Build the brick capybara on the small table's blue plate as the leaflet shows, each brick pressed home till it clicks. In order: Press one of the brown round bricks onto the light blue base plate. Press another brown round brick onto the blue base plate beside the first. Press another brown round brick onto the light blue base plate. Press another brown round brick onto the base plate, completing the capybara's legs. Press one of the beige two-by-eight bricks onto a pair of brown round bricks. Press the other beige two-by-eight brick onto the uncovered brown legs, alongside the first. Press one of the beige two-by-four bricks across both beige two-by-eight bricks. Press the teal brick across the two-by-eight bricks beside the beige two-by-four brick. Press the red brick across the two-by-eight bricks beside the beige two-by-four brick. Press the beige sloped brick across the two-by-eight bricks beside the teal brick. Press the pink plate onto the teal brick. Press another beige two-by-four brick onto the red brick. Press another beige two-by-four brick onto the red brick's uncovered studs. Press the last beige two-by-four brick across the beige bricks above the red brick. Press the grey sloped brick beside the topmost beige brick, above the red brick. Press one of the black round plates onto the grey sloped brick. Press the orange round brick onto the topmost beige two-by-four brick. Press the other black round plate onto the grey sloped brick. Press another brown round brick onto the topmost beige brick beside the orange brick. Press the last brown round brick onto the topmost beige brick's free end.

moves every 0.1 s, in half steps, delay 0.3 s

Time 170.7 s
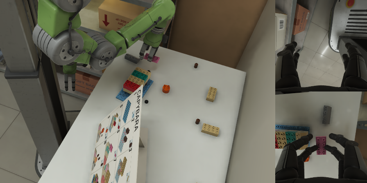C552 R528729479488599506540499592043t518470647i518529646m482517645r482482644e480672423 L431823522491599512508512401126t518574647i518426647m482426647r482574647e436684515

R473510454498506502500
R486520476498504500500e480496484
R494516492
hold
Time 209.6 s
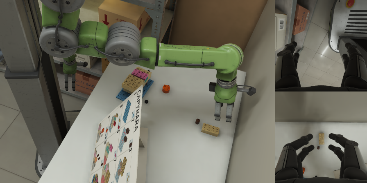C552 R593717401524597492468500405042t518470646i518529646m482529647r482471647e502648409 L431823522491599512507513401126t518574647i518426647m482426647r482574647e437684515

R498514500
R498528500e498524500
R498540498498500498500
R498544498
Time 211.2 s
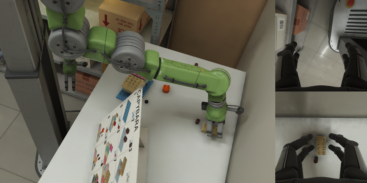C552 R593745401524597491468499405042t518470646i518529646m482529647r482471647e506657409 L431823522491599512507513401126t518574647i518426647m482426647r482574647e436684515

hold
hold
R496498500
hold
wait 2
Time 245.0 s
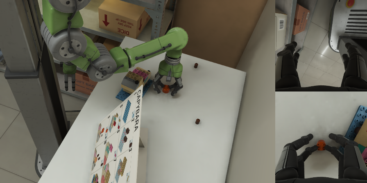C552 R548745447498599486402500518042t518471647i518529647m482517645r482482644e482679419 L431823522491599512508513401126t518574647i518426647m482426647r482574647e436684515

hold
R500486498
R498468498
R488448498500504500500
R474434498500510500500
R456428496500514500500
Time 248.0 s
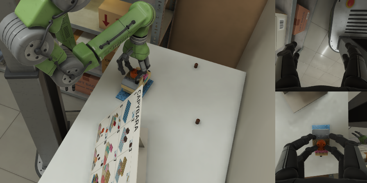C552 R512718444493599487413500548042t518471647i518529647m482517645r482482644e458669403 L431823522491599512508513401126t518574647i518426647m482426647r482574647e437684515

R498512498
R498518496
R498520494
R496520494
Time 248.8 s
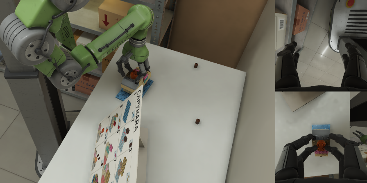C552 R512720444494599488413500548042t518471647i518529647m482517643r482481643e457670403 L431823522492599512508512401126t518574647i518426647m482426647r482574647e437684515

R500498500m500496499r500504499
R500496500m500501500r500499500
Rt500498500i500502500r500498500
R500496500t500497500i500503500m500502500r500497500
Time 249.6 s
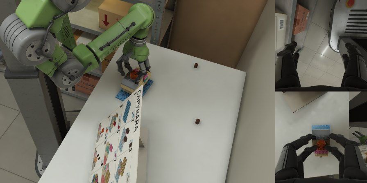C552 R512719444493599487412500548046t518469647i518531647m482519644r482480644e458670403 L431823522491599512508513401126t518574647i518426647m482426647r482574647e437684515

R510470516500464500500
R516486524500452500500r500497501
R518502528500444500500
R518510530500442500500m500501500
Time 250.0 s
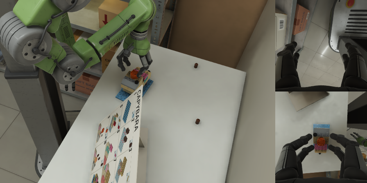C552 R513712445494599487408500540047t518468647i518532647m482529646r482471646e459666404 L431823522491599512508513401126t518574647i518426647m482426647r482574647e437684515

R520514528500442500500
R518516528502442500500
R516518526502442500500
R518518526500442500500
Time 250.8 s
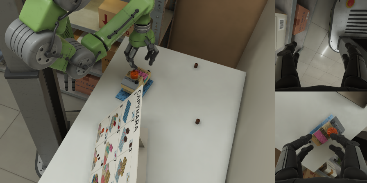C552 R521717457506599486410499456047t518468647i518532647m482531646r482469647e466666409 L431823522491599512508513401126t518574647i518426647m482426647r482574647e437684515

R516520524502442500500
R518520526502442500500
R518520526502442500500
R516520524502442500500
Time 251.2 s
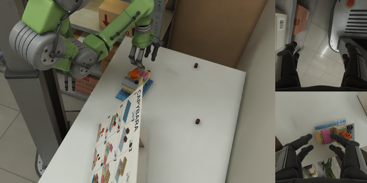C552 R524721462511599490434499425047t518468647i518532647m482531646r482469647e467667411 L431823522491599512508513401126t518574647i518426647m482426647r482574647e437684515

R516520524500442500500
R516522522500442500500
R516522522502442500500
R516522522502442500500
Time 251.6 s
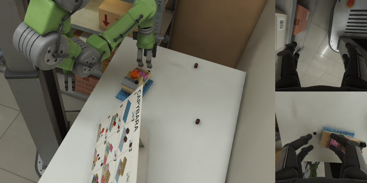C552 R528726469513599497479499402047t518468647i518532647m482531646r482469647e469668413 L431823522491599512508513401126t518574647i518426647m482426647r482574647e437684515

R516522522502442500500
R516526520502440500500
R514526518502442498500
R508524512500452498500
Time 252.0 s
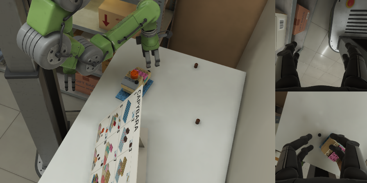C552 R532731475513599503523499403047t518468647i518532647m482531646r482469647e471669415 L431823522491599512508513401126t518574647i518426647m482426647r482574647e437684515

R504520506500464500500
R502512500502480500500
hold
hold
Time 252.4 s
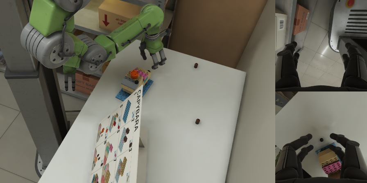C552 R534736478512599508559499419047t518468647i518532647m482531646r482469647e474670418 L431823522491599512508512401126t518574647i518426647m482426647r482574647e437684515

hold
R500512500t500505500i500494500m500495500r500506500
R500526500i500489500m500490500r500510500
R500536500t500505500r500505500
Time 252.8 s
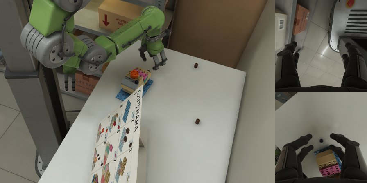C552 R534738478511599509563500423047t518468647i518532647m482531646r482469647e474670418 L431823522491599512508513401126t518574647i518426647m482426647r482574647e437684515

R500540498t500505500i500495500m500495500r500505500
R500536498500500500500t500505500i500497500m500497500r500503500
R500526500t500505498i500493498m500493498r500509498
R500514498t500502500i500499500m500499500r500502500
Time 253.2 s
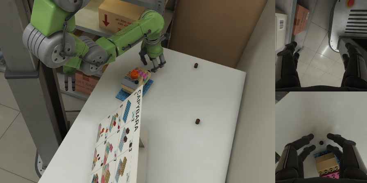C552 R534744479511599509563500423033t518474647i518523647m482523646r482475647e474672418 L431823522491599512508512401126t518574647i518426647m482426647r482574647e437684515

R498504498t500501500
hold
hold
Rm500492501r500509500
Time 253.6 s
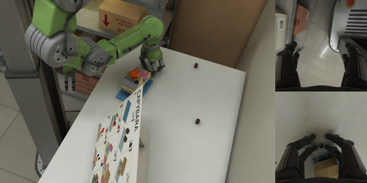C552 R534749478511599509563500423024t518479646i518519646m482519646r482481646e475673419 L431823522491599512508512401126t518574647i518426647m482426647r482574647e437684515

Rm500485494r500515494
Rm500485494r500515494
Rm500485493r500515493
Rm500486492r500514492
Rm500486492r500514492
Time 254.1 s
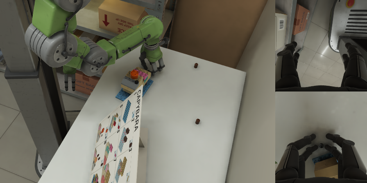C552 R534749479511599509563500423026t518479646i518521647m482518647r482483647e475673418 L431823522491599512508513401126t518574647i518426647m482426647r482574647e437684515

hold
hold
hold
R500482498
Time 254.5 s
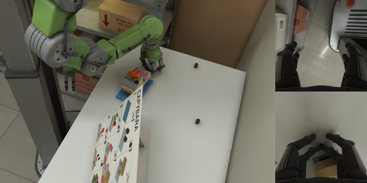C552 R534748479511599509563500423026t518479646i518521647m482508642r482493642e475673418 L431823522491599512508512401126t518574647i518426647m482426647r482574647e437684515

R500464498500502500500
R498456498500516500500
R496454496500534500500
R492460492500546500500
R488464488500554500500
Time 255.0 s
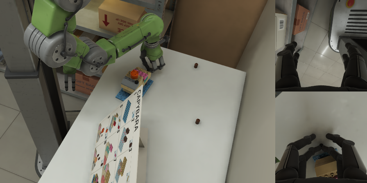C552 R534746478511599509563500422026t518479646i518521647m482508642r482493642e474672418 L431823522491599512508512401126t518574647i518426647m482426647r482574647e437684515

R486470484498556502500e492488494
R484470484500556502500 Le494500502
R482472484500558500500
R482474482498558500500
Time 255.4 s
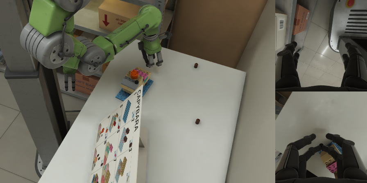C552 R533736477513599505535500406026t518479646i518521647m482508642r482493642e472671416 L431823522491599512508512401126t518574647i518426647m482426647r482574647e437684515

R482476480498556500500
R480478480500556500500
R482476480500558500500
R480478478500556502500
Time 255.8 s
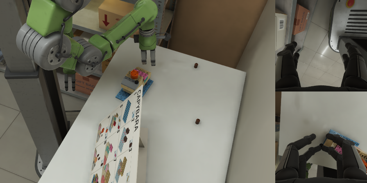C552 R529730474514599500497500400026t518479646i518521647m482508642r482493642e470669415 L431823522491599512508513401126t518574647i518426647m482426647r482574647e436684515

R480478478500556502500
R480480478498556500500
R480480478498556500500
R480480478500556502500
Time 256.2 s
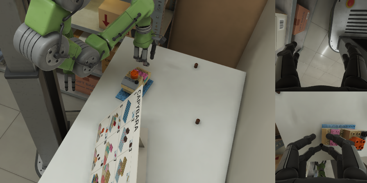C552 R525724468512599494451501413026t518479646i518521647m482508642r482493642e468669413 L431823522491599512508513401126t518574647i518426647m482426647r482574647e436684515

R480480478500558502500
R478480478498558500500
R478480478498556500500
R480480478500556502500
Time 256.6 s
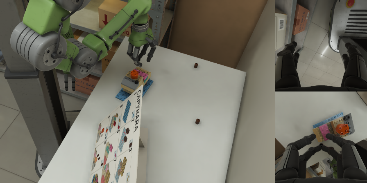C552 R520720463508599489419501442026t518479646i518521647m482508642r482493642e467668411 L431823522491599512508512401126t518574647i518426647m482426647r482574647e436684515

R480480476500556502500
R480480476500556500500
R480482476498556500500
R480484476498556502500
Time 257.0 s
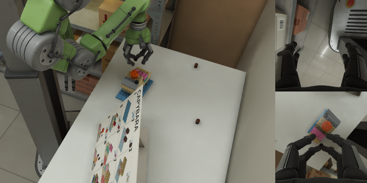C552 R515715459503599487402500482026t518479646i518521647m482508642r482493642e465667409 L431823522491599512508513401126t518574647i518426647m482426647r482574647e436684515

R478484476500556502500e484482484
R478484476500556500500e480480482
R476488474498556500500
R476492472500558500500
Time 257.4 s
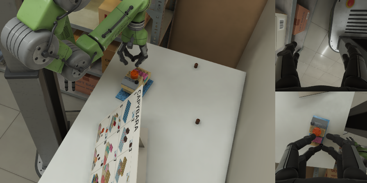C552 R511711453497599487403500525026t518479646i518521647m482508642r482493642e462665406 L431823522491599512508513401126t518574647i518426647m482426647r482574647e436684515

R478502474500558502500
R480512476500556502500
R484522482498556500500e478516486
R490530488498554500500e484520492
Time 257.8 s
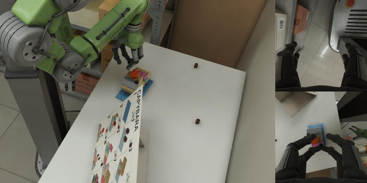C552 R505708448492599490423500564026t518479646i518521647m482508642r482493642e457663401 L431823522491599512507513401126t518574647i518426647m482426647r482574647e437684515

R496530494500546502500e488520496
R500522498500534500500e492514500
R500512500500520500500
hold
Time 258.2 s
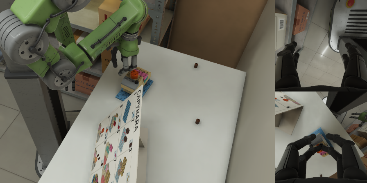C552 R502713444488599494457500590026t518479646i518521647m482508642r482493642e453667398 L431823522491599512508513401126t518574647i518426647m482426647r482574647e436684515

hold
hold
R502508500
R502514500
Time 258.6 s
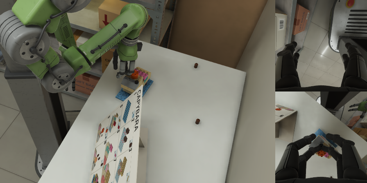C552 R501716444486599496473500596026t518479646i518521647m482508642r482493642e452669398 L431823522491599512507513401126t518574647i518426647m482426647r482574647e436684515

R502518500
R500518500
R500516500
R500512500
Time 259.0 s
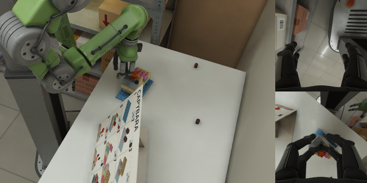C552 R502717444486599496472500596026t518479646i518521647m482508642r482493642e452670398 L431823522491599512508513401126t518574647i518426647m482426647r482574647e436684515

R500508500
R500508500
R500508498
R500508498
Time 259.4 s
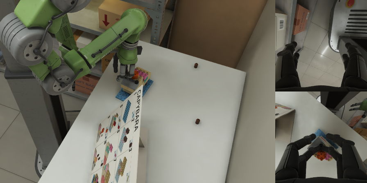C552 R502721444486599496472500596026t518479646i518521647m482508642r482493642e452672398 L431823522491599512508513401126t518574647i518426647m482426647r482574647e436684515

R500512498
R498516496
R498512496
hold
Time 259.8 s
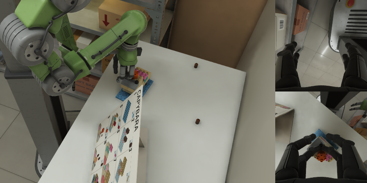C552 R502722444486599496472500596026t518479646i518521647m482508642r482493642e452673398 L431823522491599512508513401126t518574647i518426647m482426647r482574647e436684515

hold
R500504498m500493497r500507497
R500498500m500499500r500501500
R502496500t500499500i500501500m500501500r500499500
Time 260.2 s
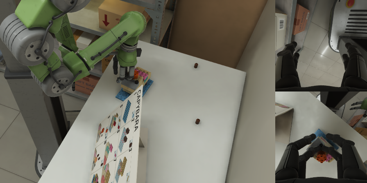C552 R502723444487599497472500596026t518479646i518521647m482508641r482493641e451673398 L431823522491599512508513401126t518574647i518426647m482426647r482574647e436684515

R502496500t500498500i500502500m500502500r500498500
R500496500t500497500i500503500m500503500r500497500
R500492500t500499500i500502500m500509503r500491503
R500480500m500511504r500489504
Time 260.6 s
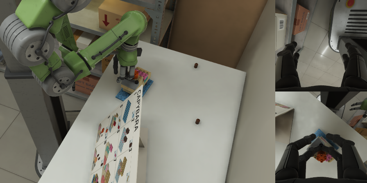C552 R502723444487599496472500596026t518479646i518521647m482508641r482493641e452673398 L431823522491599512507513401126t518574647i518426647m482426647r482574647e436684515

R504466498m500510504r500489504
R520452490500492500500m500507503r500492503
R542448478500484500500m500504502
R564464469500476500500m500503501r500497501
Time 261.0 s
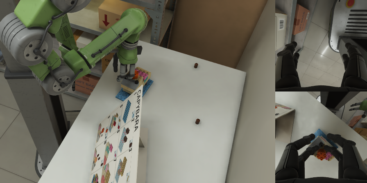C552 R502719444486599496472500596031t518477646i518524647m482517644r482483644e452672398 L431823522491599512508513401126t518574647i518426647m482426647r482574647e436684515

R582482461498470500500
R590494457498468500500
R593500455500468498500
R593504455500468498500
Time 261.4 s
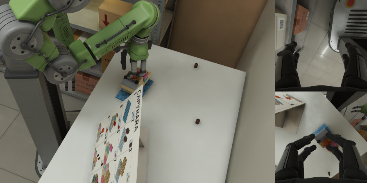C552 R512711439487599495459499591031t518477646i518524647m482523647r482477646e455665403 L431823522491599512508513401126t518574647i518426647m482426647r482574647e436684515

R593504455498468498500
R593502455498468498500
R590502457500468498500
R590504457500468496500
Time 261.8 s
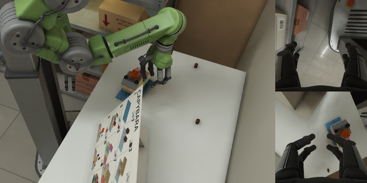C552 R532711429488599492438499579031t518477646i518524647m482524647r482477647e466662410 L431823522491599512508513401126t518574647i518426647m482426647r482574647e436684515

R592504457500470496500
R592504455500470498500
R590506457500468498500
R584512459498470496500
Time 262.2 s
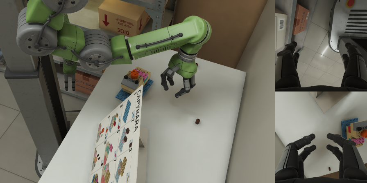C552 R552711419491599489422499562031t518477646i518524647m482524647r482477647e481660413 L431823522491599512507513401126t518574647i518426647m482426647r482574647e436684515

R574518465498472496500
R550522479500480498500
R526522488500488498500
R510514496500492496500
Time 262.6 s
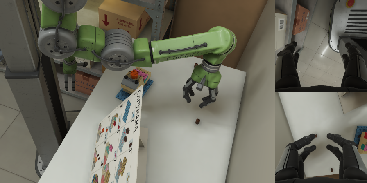C552 R571713410493599487410499543031t518477646i518524647m482524647r482477647e497659413 L431823522491599512507513401126t518574647i518426647m482426647r482574647e436684515

hold
R498500502500500498500
hold
Re500490500
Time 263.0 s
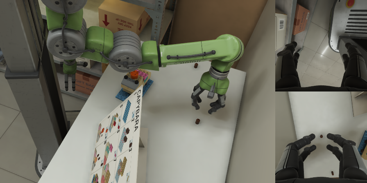C552 R577717407495599487406500535031t518477646i518524647m482524647r482477647e503659412 L431823522491599512507513401126t518574647i518426647m482426647r482574647e436684515

Re500478500
Re500470500
Re500466500
Re500464500 Le496500502
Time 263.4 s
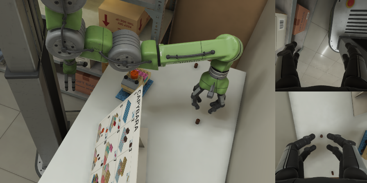C552 R577717407495599487406500535031t518477646i518524647m482524647r482477647e503659412 L431823522491599512508513401126t518574647i518426647m482426647r482574647e436684515

Re502464500
Re502464500
Re504462500
Re504468500 Le496500502
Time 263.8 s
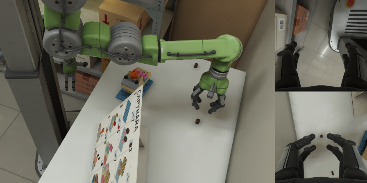C552 R577717407495599487406500535031t518477646i518524647m482524647r482477647e503651412 L431823522491599512508513401126t518574647i518426647m482426647r482574647e437684515

hold
hold
hold
hold
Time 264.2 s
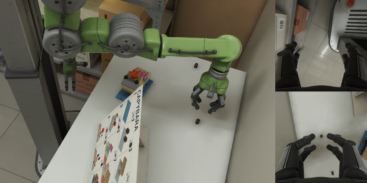C552 R577717407495599487406500535031t518477646i518524647m482524647r482477647e503644412 L431823522491599512508513401126t518574647i518426647m482426647r482574647e437684515

R498514500t500502500i500498500m500498500r500502500
R498530500t500504499i500494498m500494498r500506498e500526500
R498540498t500502500i500498500m500498500r500502500e500538500
R498544498t500504499i500494499m500494499r500506499e500538500
R498546500t500499501i500501501m500501501r500498501e502532500 Le504500498
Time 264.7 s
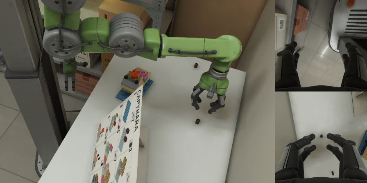C552 R577718407495599487406500535030t518477646i518523647m482523647r482477647e504644412 L431823522491599512507513401126t518574647i518426647m482426647r482574647e436684515

R496548500
R498548500
R498548500500500500500
R498548500
